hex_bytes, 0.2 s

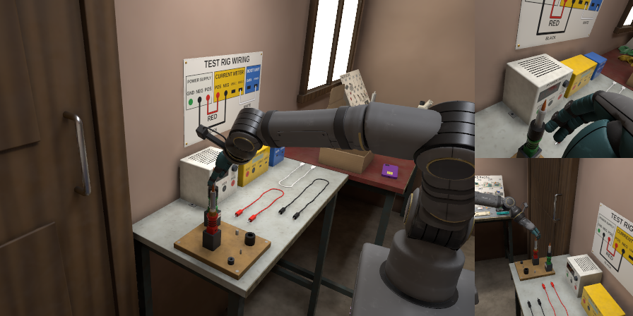R -33 348 717, -45 88 13, 28 1 96, 44, tips 13 11 105, 20 68 106, 5 68 106. Base. Camera 559, 2 38 92, 100 -5 0

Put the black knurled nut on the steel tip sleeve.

73883886883F7437048248008078008007E78008007FD801800800800
